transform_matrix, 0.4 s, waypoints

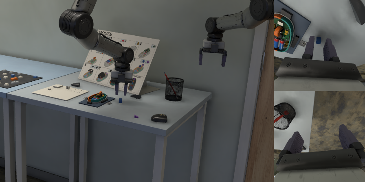R 54 -265 197, 0 0 -100, -43 -90 0, 94. L 145 141 48, 0 0 -100, -39 -92 0, 27. Base. Camera -1479 734 542, 89 -37 -27, -36 -93 6
right matrix: 0.901 -0.434 -0.002 0.054 -0.434 -0.901 -0.004 -0.265 0.000 0.005 -1.000 0.197; gripper: 0.094
left matrix: 0.922 -0.387 0.000 0.145 -0.387 -0.922 -0.001 0.141 0.000 0.001 -1.000 0.048; gripper: 0.027
base: 0.000 0.000 0.000

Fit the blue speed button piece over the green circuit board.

right matrix: 0.901 -0.434 -0.002 0.054 -0.434 -0.901 -0.004 -0.265 0.000 0.004 -1.000 0.197
left matrix: 0.922 -0.387 0.001 0.144 -0.387 -0.922 -0.001 0.142 0.001 0.001 -1.000 0.022
